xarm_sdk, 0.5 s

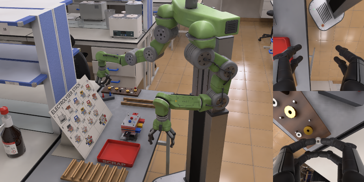R 399 -673 44, 0 -10 -99, 94 34 -3, 10, tips 18 -13 130, 18 13 130, -18 6 128, -18 -6 128. L 264 186 92, -1 -1 -100, -83 56 0, 93, tips 18 54 147, 18 -54 147, -18 -55 146, -18 55 147. Base. Camera 742 1336 1076, -25 -84 -48, -95 31 -4
right.set_servo_cartesian([399.2, -673.5, 44.0, -178.2, 5.6, 110.1])
right.set_gripper_position(65)
right.move_thumb(18.4, -13.0, 130.0)
right.move_index(18.4, 12.6, 130.1)
right.move_middle(-18.4, 6.5, 127.6)
right.move_ring(-18.4, -5.9, 127.6)
left.set_servo_cartesian([263.5, 185.8, 91.9, -179.9, -0.7, -124.0])
left.set_gripper_position(624)
left.move_thumb(18.4, 54.2, 146.6)
left.move_index(18.4, -54.4, 146.7)
left.move_middle(-18.4, -54.6, 146.5)
left.move_ring(-18.4, 54.8, 146.5)
base.move(0.0, 0.0, 0.0)

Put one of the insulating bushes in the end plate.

right.set_servo_cartesian([404.5, -591.4, 80.2, -163.2, 3.8, 143.5])
right.set_gripper_position(0)
right.move_thumb(18.4, -7.0, 126.5)
right.move_index(18.4, 2.5, 125.0)
right.move_middle(-18.4, 2.2, 125.0)
right.move_ring(-18.4, -1.8, 124.9)
left.set_servo_cartesian([263.5, 186.4, 92.0, -179.8, -0.7, -124.0])
left.set_gripper_position(626)
left.move_thumb(18.4, 54.1, 146.6)
left.move_index(18.4, -54.9, 146.6)
left.move_middle(-18.4, -55.1, 146.4)
left.move_ring(-18.4, 55.5, 146.4)
base.move(0.1, 0.0, 0.0)
